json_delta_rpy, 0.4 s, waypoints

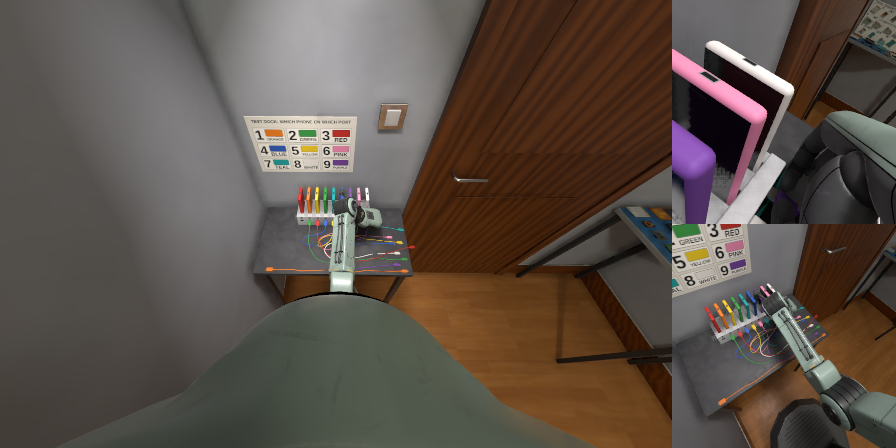R 689 -122 815, 23 7 -97, 17 -98 -3, 3, tips 22 40 129, 24 70 132, 8 54 75, -13 52 67. Base. Camera 103 2 1644, 58 1 -82, 2 -100 0

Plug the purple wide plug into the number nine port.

{"arm": {"position": {"x": -0.6, "y": 0.1, "z": -0.6}, "rotation": {"roll": 0.0, "pitch": 0.1, "yaw": 0.0}, "grip": 0.08, "thumb": {"thumb_x": -0.1, "thumb_y": -3.7, "thumb_z": 0.0}, "index": {"index_x": -0.8, "index_y": 6.7, "index_z": -1.0}, "middle": {"middle_x": 0.0, "middle_y": -2.0, "middle_z": 9.0}, "ring": {"ring_x": 0.0, "ring_y": -1.2, "ring_z": 7.0}}, "base": {"forward": 0.1, "left": 0.0, "turn_left": 0.0}}
